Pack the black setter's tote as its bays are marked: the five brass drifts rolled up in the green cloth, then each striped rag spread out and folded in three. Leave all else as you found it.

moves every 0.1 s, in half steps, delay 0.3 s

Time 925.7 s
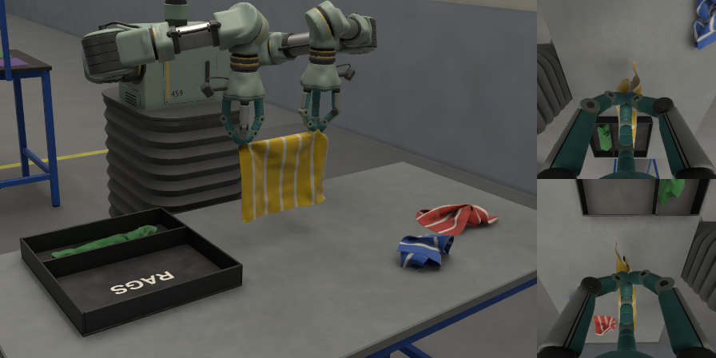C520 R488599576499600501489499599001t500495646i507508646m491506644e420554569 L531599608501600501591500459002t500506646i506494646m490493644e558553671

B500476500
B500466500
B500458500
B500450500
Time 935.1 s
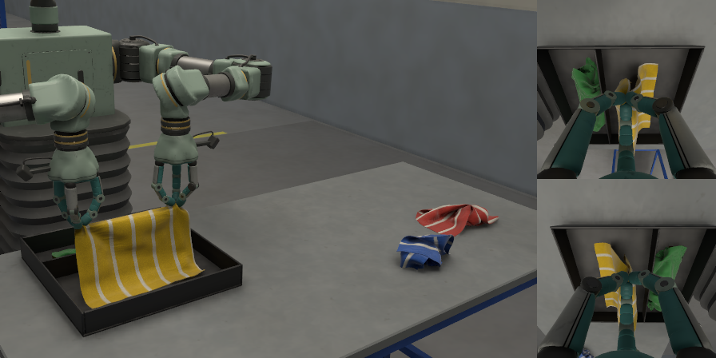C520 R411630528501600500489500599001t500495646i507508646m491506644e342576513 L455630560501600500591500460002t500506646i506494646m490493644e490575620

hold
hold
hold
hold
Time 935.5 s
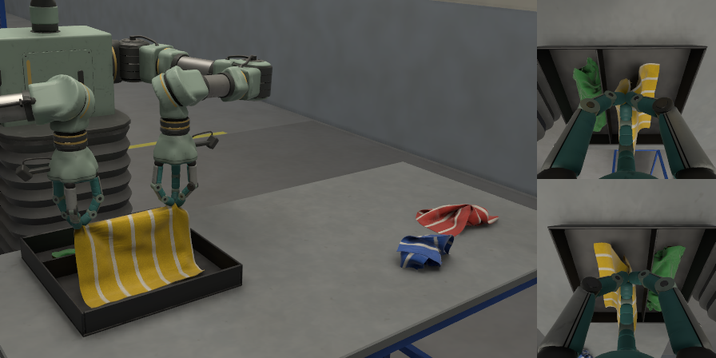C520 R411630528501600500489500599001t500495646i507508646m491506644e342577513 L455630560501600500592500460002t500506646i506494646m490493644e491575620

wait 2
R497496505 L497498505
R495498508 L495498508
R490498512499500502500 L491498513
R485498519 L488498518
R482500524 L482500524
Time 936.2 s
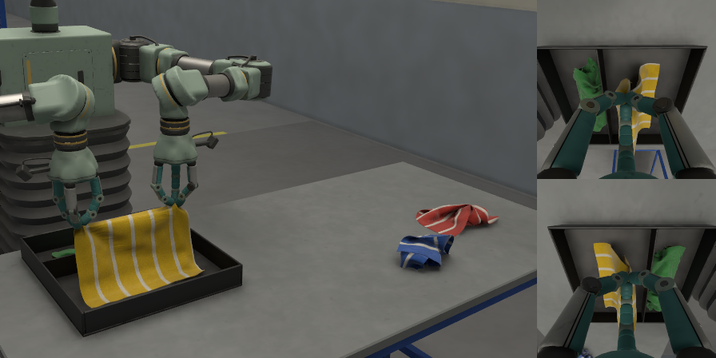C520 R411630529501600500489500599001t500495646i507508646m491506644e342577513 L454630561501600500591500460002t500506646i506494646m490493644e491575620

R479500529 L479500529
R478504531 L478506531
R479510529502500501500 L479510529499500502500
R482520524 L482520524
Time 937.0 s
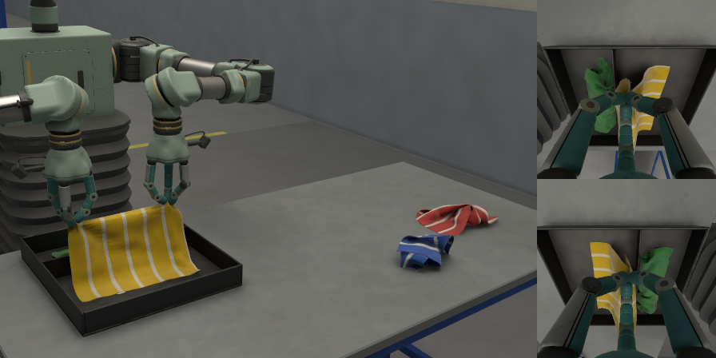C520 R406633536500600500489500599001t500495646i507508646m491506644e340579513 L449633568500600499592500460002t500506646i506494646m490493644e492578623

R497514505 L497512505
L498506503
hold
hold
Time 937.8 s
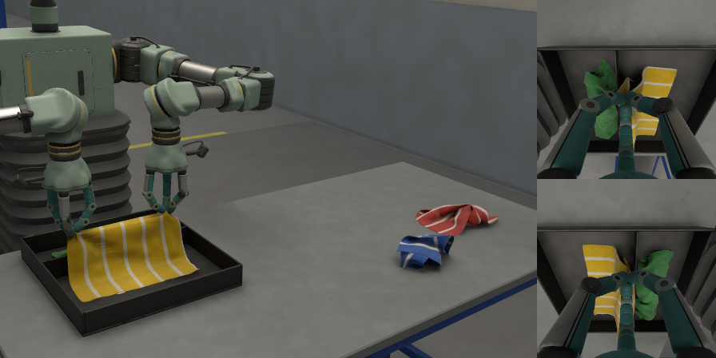C520 R405638537500600500489500599001t500495646i507508646m491506644e339583513 L448637569500600500592500460002t500506646i506494646m490493644e492582624

R500500500 L500500500502500501500
R501504498 L501504498
R503510495501500503500 L504510493503500502500
R505516492502500504500 L508516491503500502500
R509522487505500503500 L511524486505500503500
R513528484507500504500 L515528481507500504500
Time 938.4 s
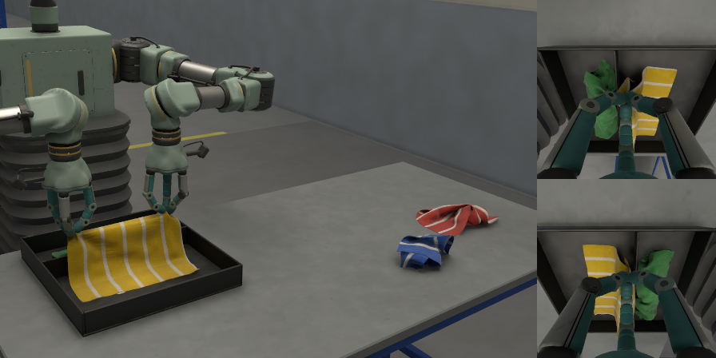C520 R405638537500600500489500599001t500495646i507508646m491506644e339583513 L448638568499600500592501460002t500506646i506494646m490493644e492582624

R515528481507500504500 L517530478508500505500
R516528479508500505500 L519528474508500505500
R516526475508500505500 L519526474508500505500
R516524475510500507500 L520524473508500505500
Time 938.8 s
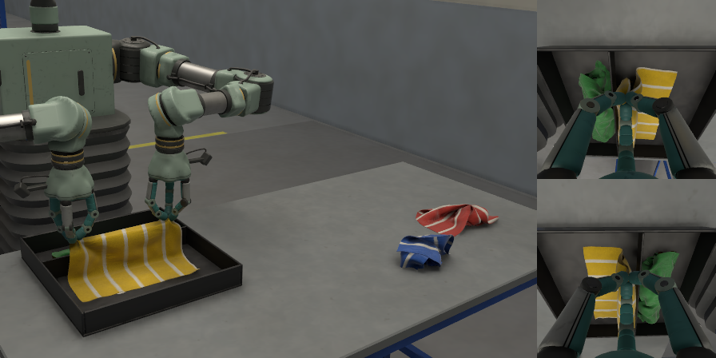C520 R406641535498600503489497599001t500495646i507508646m491506644e340585513 L450641566497600503592504460002t500506646i506494646m490493644e491584622

R519524474507500507500 L520524473510500507500
R518524476509500508500 L521524471510500507500
R518524476507500507500 L523524472510500507500
R519524474510500507500 L523524472508500505500
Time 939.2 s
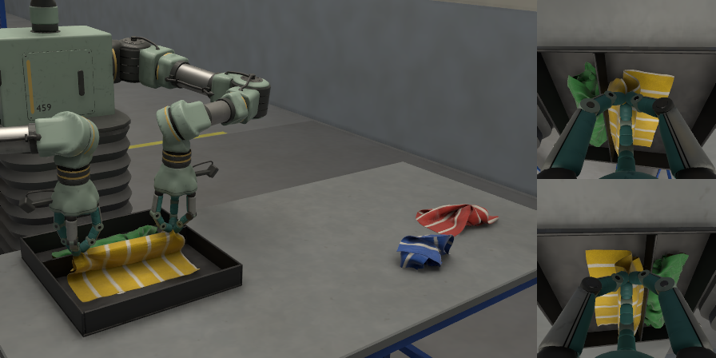C520 R409646531494600508489492599001t500495646i507508646m491505644e343587514 L453646562494599508591509460002t500506646i506494646m490493644e489586619

R519522474510500507500 L521522471509500508500
R520520473512500508500 L521522471509500508500
R520518473512500510500 L522520469512500510500
R520516473514500511500 L524518470515500510500
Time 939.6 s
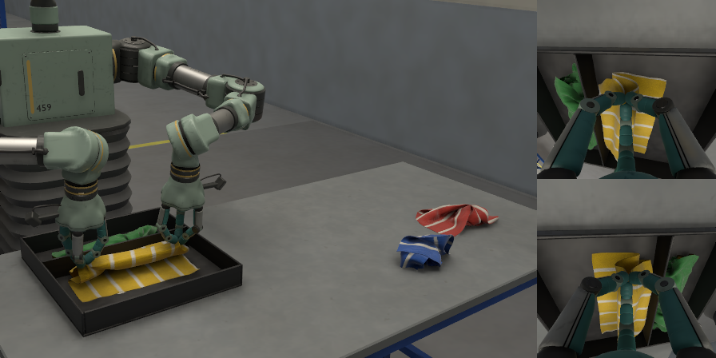C520 R413651526489598514490485598001t500495646i506508646m491505644e349588516 L458651556490598515591515461002t500506646i506494646m490493644e485587614

R517514473514500511500 L521514471515500510500
R515512477513500509500 L519510474513500509500
R511508483510500507500 L514506483510500507500
R508504488507500504500 L509502489507500504500
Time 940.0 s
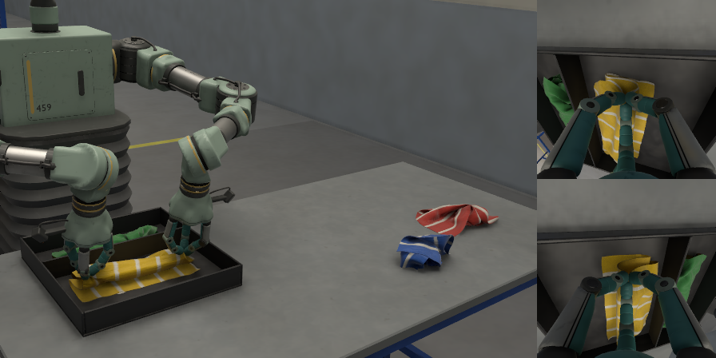C520 R416654522484597520491478597001t500495646i506508646m491505644e355588518 L461654552485597521590523462002t500506646i506494646m490493644e481588609

hold
hold
hold
hold
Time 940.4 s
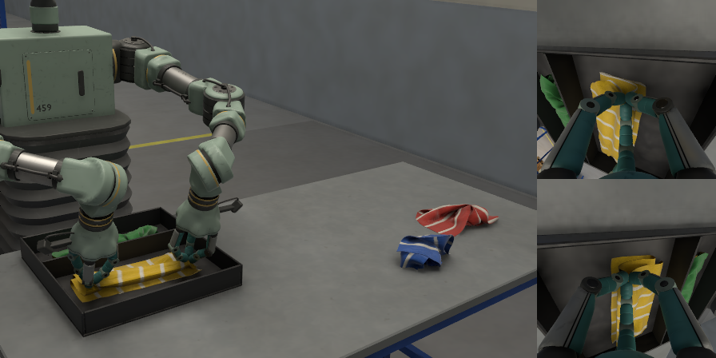C520 R418656518480594527492471595001t500495646i506508646m491505644e363588521 L464656548480594528588530464002t500506646i506494646m490493644e474588601

hold
R497494505498500499500 L497496505498500499500
R495492508497500498500 L495492508
R491484513495500497500 L490486515495500497500
R485478519493500496500 L486480522493500496500
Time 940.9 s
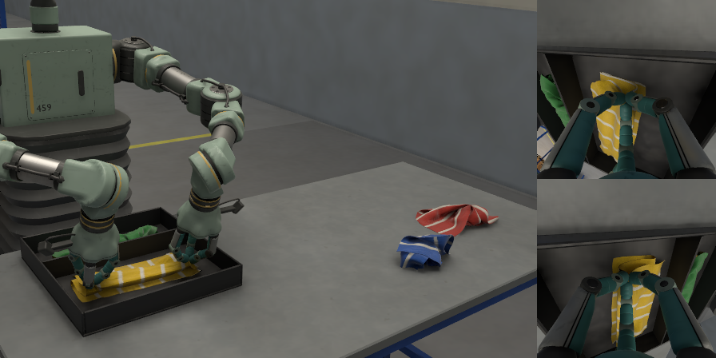C520 R418656518480594527492471595001t500495646i506508646m491505644e363588521 L464656548480594528588530464002t500506646i506494646m490493644e474587601

R481472526492500495500 L480472527490500493500
R478468531488500492500 L477466532488500492500
R477466532489500491500 L475464534487500491500
R475464534488500490500 L474464536487500491500
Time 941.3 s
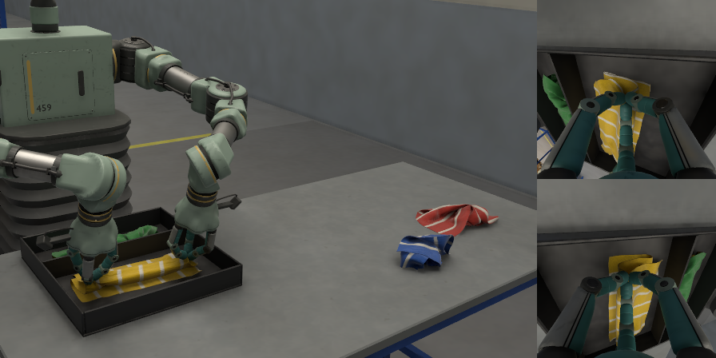C520 R417654520481595524491474596001t500495646i506508646m491505644e360588520 L462655550482595526589527463002t500506646i506494646m490493644e477587604

R475464534489502491500 L474464536488500490500
R475464534487500491500 L474464536489500491500
R475466534488500492500 L474466536487500491500
R474468536487500491500 L473468537487500491500
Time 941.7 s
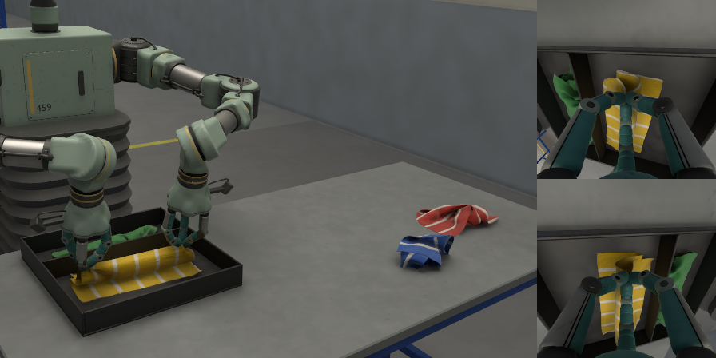C520 R413648525487598517490482598001t500495646i506508646m491505644e350586516 L458649555487598518590519461002t500506646i506494646m490493644e485585613

R473470537488500490500 L472470539487500491500
R472472539488500490500 L471472541487500491500
R470476538488500490500e474504495 L471476541488500490500
R469480540488500492500 L470478543488500490500
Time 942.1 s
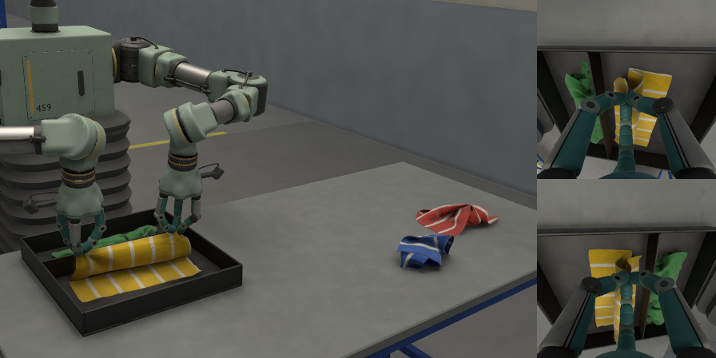C520 R410644530491599511490488599001t500495646i506508646m491505644e346584515 L455644560492599511591512460002t500506646i506494646m490493644e488583617

R469484540488500492500 L470484543489500491500
R470490538488500492500 L471490541490500493500
R475502534 L474502536493500496500
R480512527 L479512529
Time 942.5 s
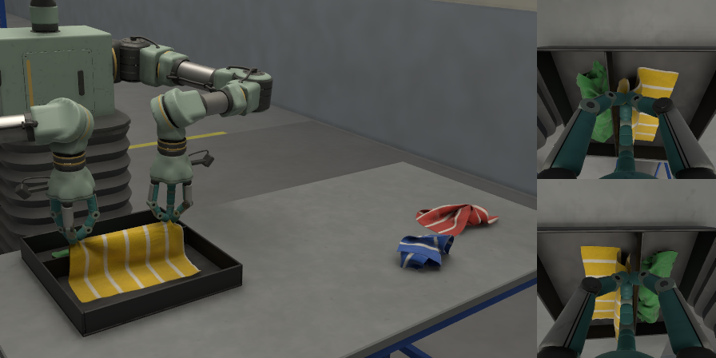C520 R405640536497600503489497599001t500495646i506508646m491505644e340584513 L450640567498600503592503460002t500506646i506494646m490493644e491582622

R485516519 L485516519
R490514512 L490514512
hold
R497502505 L497502505
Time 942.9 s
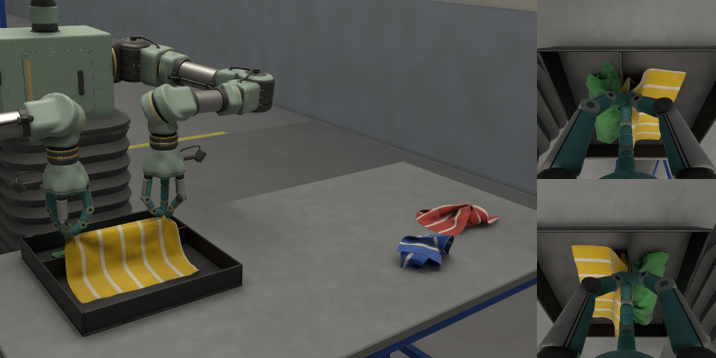C520 R402641541500600499489501599001t500495646i506508646m491505644e338585513 L446641571500600500592500460002t500506646i506494646m490493644e492583624

hold
hold
R500500500 L502500501
R502504497502500501500 L504502498502500501500
R507510490503500502500 L508508491
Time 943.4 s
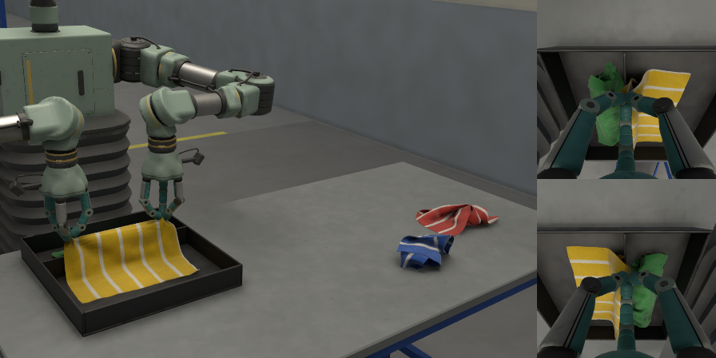C520 R401643542500600499489500599001t500495646i506508646m491505644e338587513 L446643572500600500592500460002t500506646i506494646m490493644e492584625

R511514486506500502500 L511514486503500502500
R517518478508500503500 L517518478507500504500
R520518473508500505500 L520518473508500505500
R522518469508500505500 L523518468508500505500
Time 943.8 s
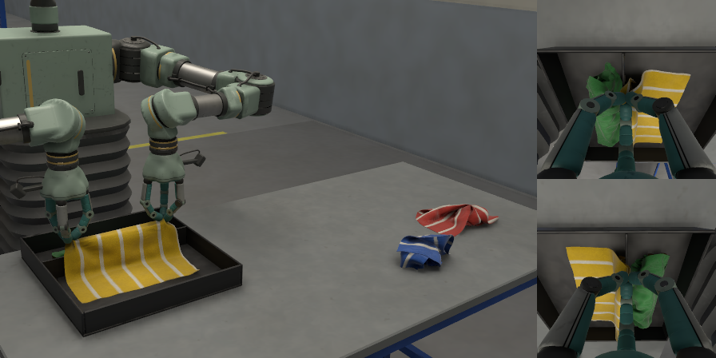C520 R402644541499600501489499599001t500495646i506508646m491505644e338587513 L447644571499600501592501460002t500506646i506494646m490493644e492585625

R522518469508500505500 L523518468507500507500
R523516468508500505500 L526516467509500508500
R523516468510500507500 L526516467509500508500
R523516468509500508500 L526516467510500507500
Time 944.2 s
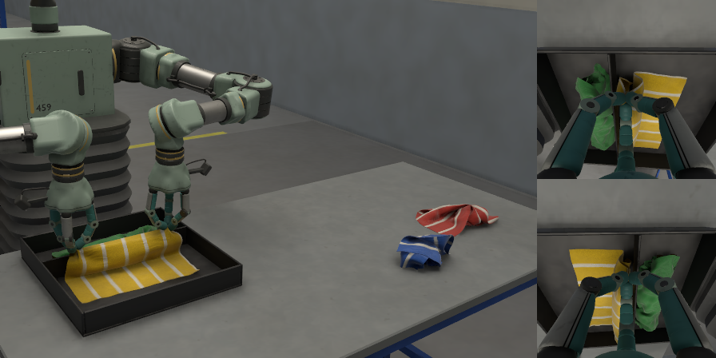C520 R406647536496600506489494599001t500495646i506508646m491505644e340588514 L450647567496600505592505460002t500506646i506494646m490493644e491586623

R523516468509500508500 L525516466508500505500
R523516468508500505500 L525516466508500505500
R523516468508500505500 L525516466510500507500
R523514468510500507500 L525514466510500507500
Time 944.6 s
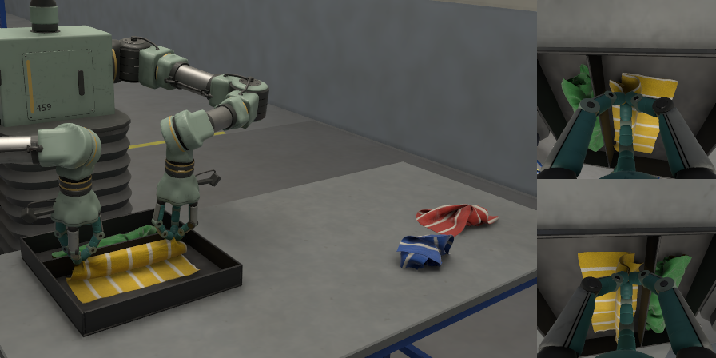C520 R410651531492599511489488599001t500495646i506508646m491505644e344589515 L454650561492599511591512461002t500506646i506494646m490493644e489587619

R523514468511500509500 L526514464511500509500
R525512466512500510500 L527512465512500510500
R523512468512500510500 L527512465512500510500
R522510469513500509500 L525512469513500509500
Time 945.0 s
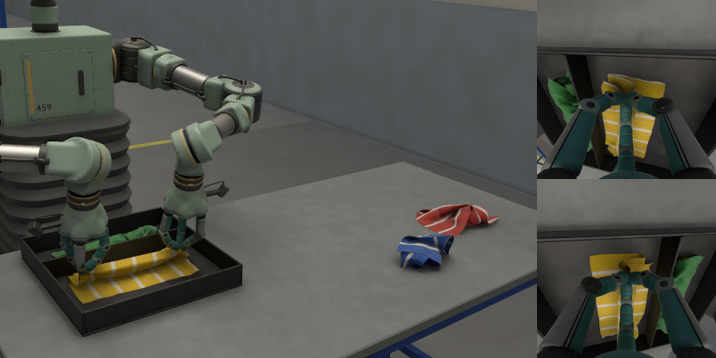C520 R414654525487598518490481598001t500495646i506508646m491505644e351589517 L459654554487598518590519462002t500506646i506494646m490493644e484587612

R519510474512500508500 L521508471512500508500
R515506481508500505500 L516506479508500505500
R508502488507500504500 L509500487505500503500
R503500495 L505500496
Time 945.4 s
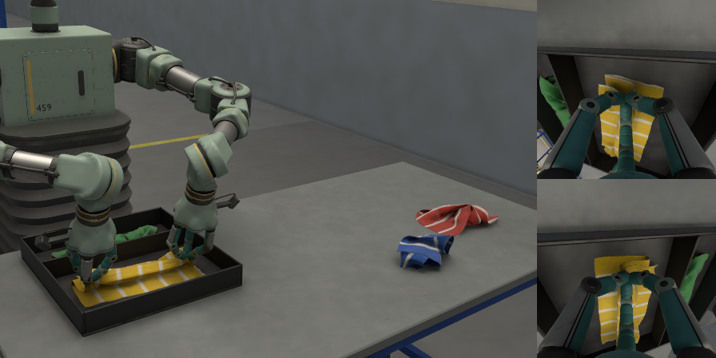C520 R418656519482595525491473596001t500495646i506508646m491505644e360589520 L463656549481595525589527463002t500506646i506494646m490493644e477587604

hold
L501498503
hold
hold
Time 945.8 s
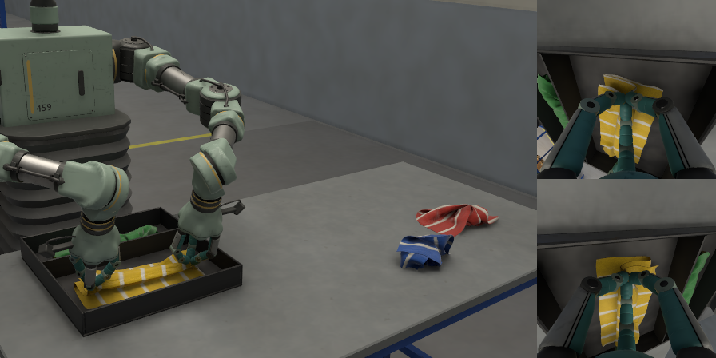C520 R419657517480594528492470595001t500495646i506508646m491505644e364588522 L464657547480594527589530464002t500506646i506494646m490493644e474587601

hold
R499498502498500499500 L499498502
R501498498 L501498498498500499500
R504498493495500497500 L504498493497500498500
R508500488493500496500 L508500488493500496500
R511500483492500495500 L513500484492500495500
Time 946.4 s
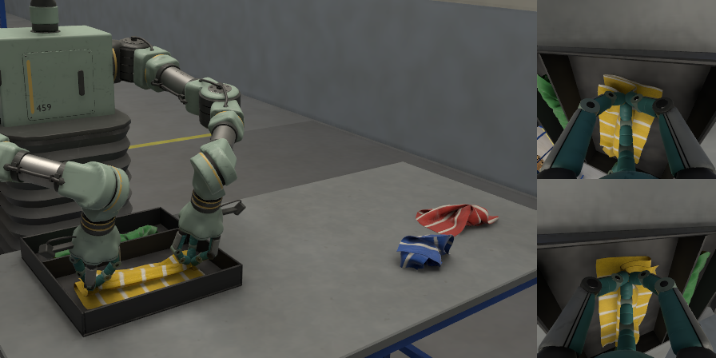C520 R419657517480594528492470595001t500495646i506508646m491505644e364589522 L465657547480594527589529464002t500506646i506494646m490493644e473587600

R512502482490500493500 L516502479490500493500
R513502480490500493500 L517502478491500492500
R515502481490500493500 L517502478491500492500
R515502481490500493500 L516502479491500492500
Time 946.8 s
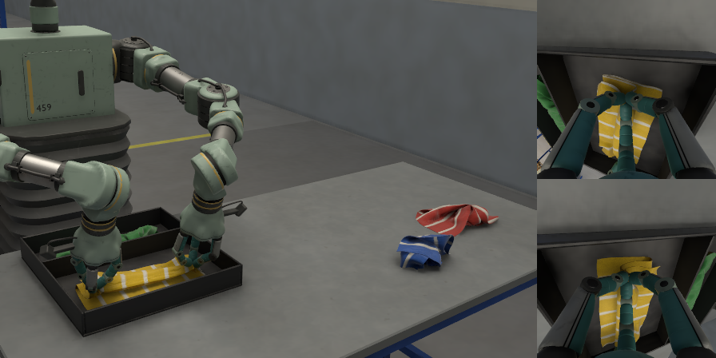C520 R421657515482595525491473596001t500495646i506508646m491505644e364588522 L466657544482595525589527463002t500506646i506494646m490493644e472587600

R511502483490502493500 L514502483492500495500
R509500487 L510500488493500496500
R504498493495500497500 L507500493495500497500
R502498497
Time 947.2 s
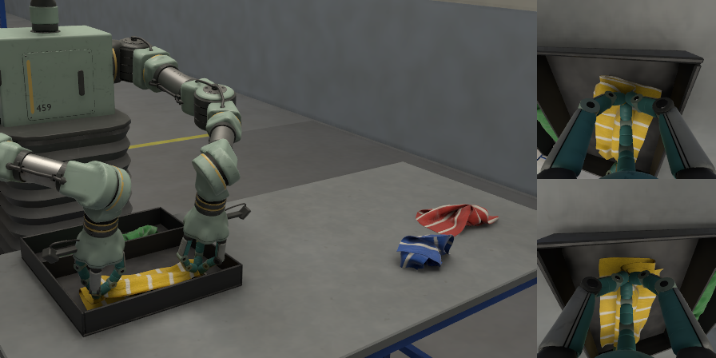C520 R423658512485597520490479597001t500495646i506508646m491505644e366589523 L469658540485597520590521462002t500506646i506494646m490493644e471587598

hold
hold
hold
hold
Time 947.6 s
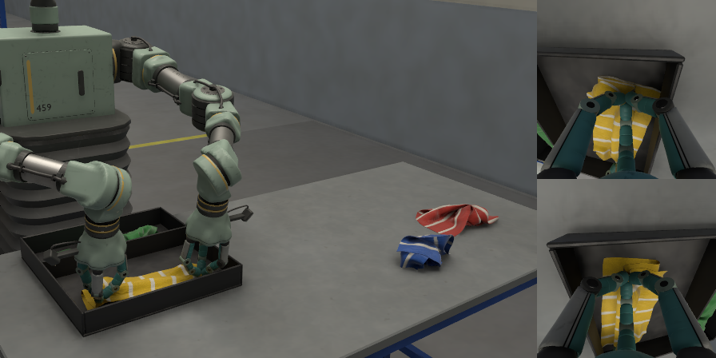C520 R425659509488598517490482598001t500495646i506508646m491505644e366589523 L471659538487598517590518462002t500506646i506494646m490493644e470587597

hold
hold
L498496506
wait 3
Rt500522486i475481479m523487483 Lt500478485i474518477m523514483
R497496501t500511493i485487489m515492492 Lt500488492i484512488m515509492
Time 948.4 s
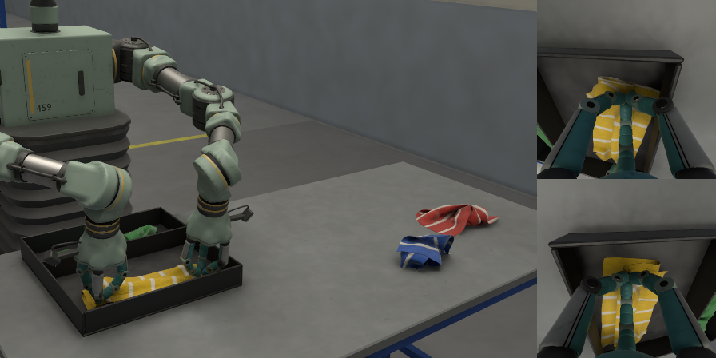C520 R425659509488598517490482598001t500495646i506508646m491505644e366589523 L471659538487598517591518462002t500506646i506494646m490493644e470588597

R498496499t500496499i501496498m501499500 Lt500503499i501502498m502502501
Rt500491501i506499501m497502503 L499496504t500508500i506499500m497499502
R498498499t500488501i510501501m494505503 Lt500511500i510496500m494497502
R498498499t500489500i510503501m493505502 Lt500510501i509496501m494496502
R500498500t500492500i508504501m493504501 L499498504t500509501i508496501m494496501
R501498498i504503500m496502500 Lt500508501i504498500
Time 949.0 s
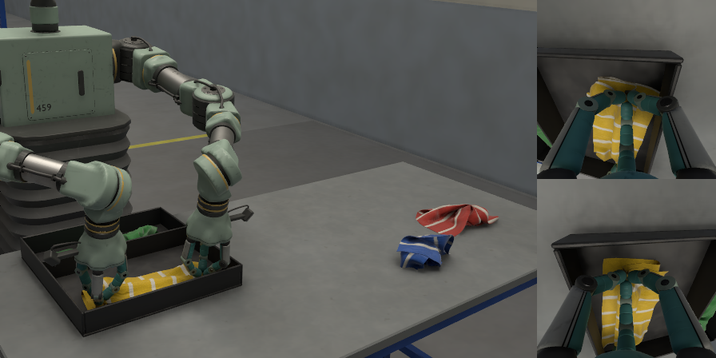C520 R425658509488598517490482598007t500489646i509506646m489505646e366589523 L471659538488598517591518462007t500512646i509494646m489494646e470587597

R501498498t500497500i503503500m496502500 L502500504t500510501i504498500m496498500
R499498502t500498500 L498498503t500510501
L501500503m498499500
L501500503t500508502
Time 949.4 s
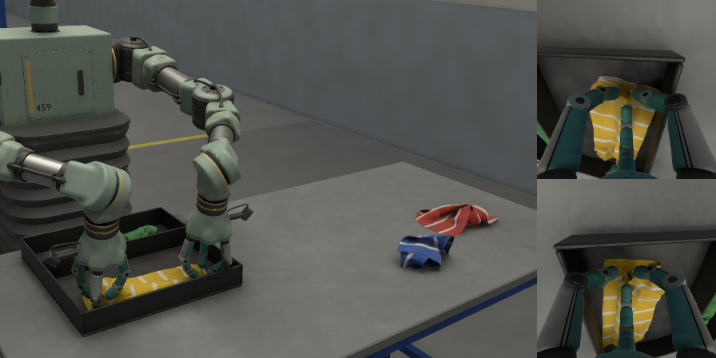C520 R425659508488598517490482598025t500479647i518510647m483510647e367589523 L471658538488598517591518462023t500518646i518490646m483490647e470587597

hold
hold
Lt500504501
hold
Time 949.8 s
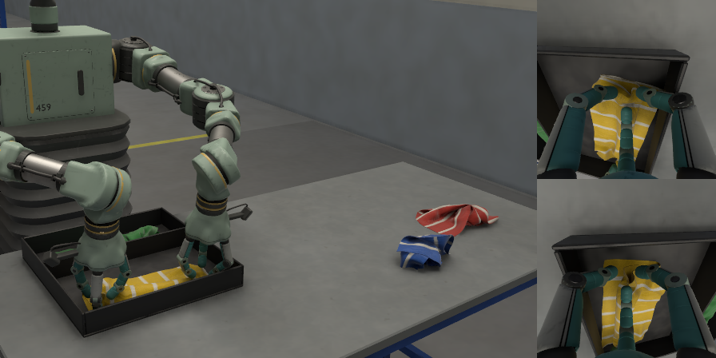C520 R425659508488598517490482598029t500477647i519511647m480511647e367589523 L471658538488598517591518462031t500525647i520489647m480489647e470587598

Lt500503501
hold
Lt500502501
R498494503t500499500i501500500 L502498504t500503501
R498490503498500499500 L502494504500502500500
R499480502497500498500 L501484506497502498500t500503501
R499470502493500496500 L502472504495502497500
R496458502492500495500 L500458507491500496500
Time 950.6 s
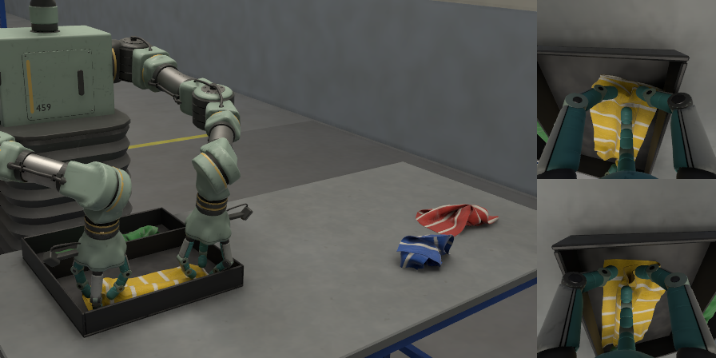C520 R425659508488598517490482598029t500477647i519512647m480511647e367589523 L471658538488598516591517462030t500524647i520489647m480489647e470587598

R493448503488502492500 L499448509490500493500t500498499
R492440505487500491500t500499500i501501500m499501500 L497442512487500491500i501499500m499499500
R490438505484500487500 L496440514485500490500
R490440508484500487500 L496444517485500490500
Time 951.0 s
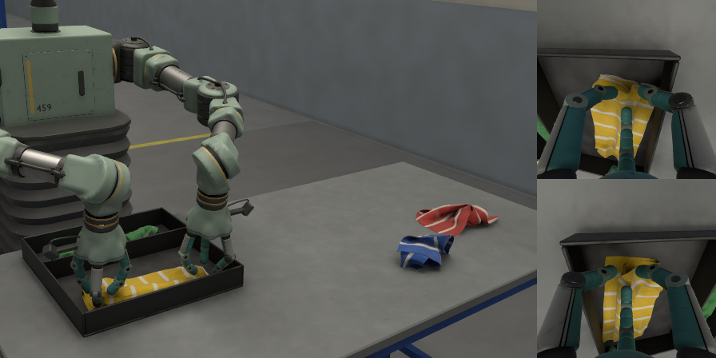C520 R425655508490598514490485598030t500477647i520512647m480511647e364586522 L472655538490598514591515460032t500527648i520489647m480489647e473585600

R490446508486500489500 L496448517485500490500
R491456506488500492500m499500500 L497458515488500492500m499500500
R494466506492500495500 L498468511492500495500
R495480504 L498478506495500497500
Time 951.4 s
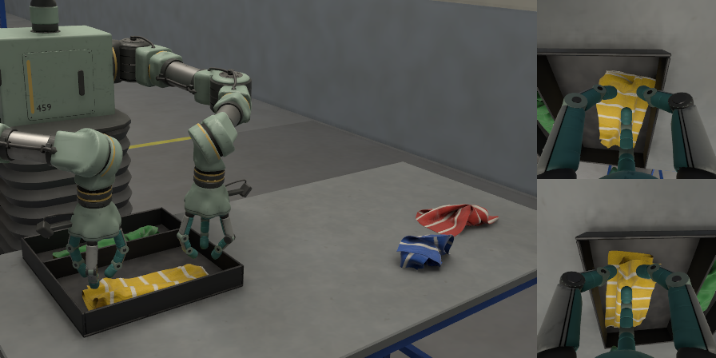C520 R424646508496600506489494599032t500476647i521512647m480512647e357581518 L472646539495600506591507460032t500525647i521488647m479488647e480580606

R498488503
L498494503
hold
hold
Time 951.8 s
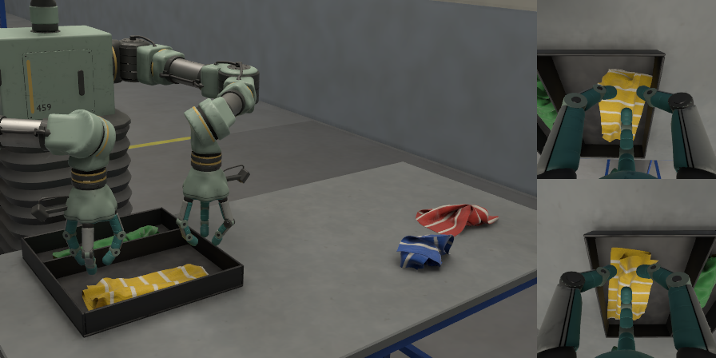C520 R424640509499600500489500599033t500476647i521512647m479512647e353578516 L472640541499600501591501460033t500525647i521488647m479488647e483577610

hold
R498498503500504500500 L498500503500498500500
R498502506500508500500t500498500i502501500m498501500 L496502502500494500500t500502500i502499500m498499500
R500508512500514500500 L492508502500488500500
R501514517498522499500t500497500i503502500m497502500 L484512502498482499500t500503500i503498500m497498500
R501518520498530499500i502501500 L480518501499478497500
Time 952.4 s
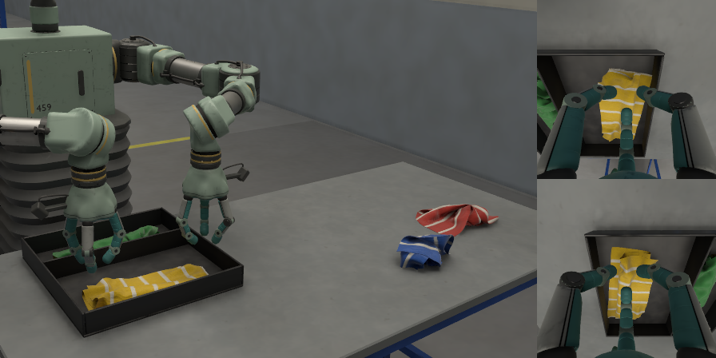C520 R424640509499600500490500599033t500476647i521512647m479512647e353578516 L472640541499600500591501460033t500525647i521488647m479488647e484577610

R501522524501536498500t500497500i503501500m497502500 L477520502499472497500t500503500i503498500m497498500
R503524525501540498500i502501500 L476522501500470500500
R503524525500540500500t500496500i503502500m497502500 L476524501500468500500t500503500i503498500m497498500
R504524527500540500500 L476524501500468500500
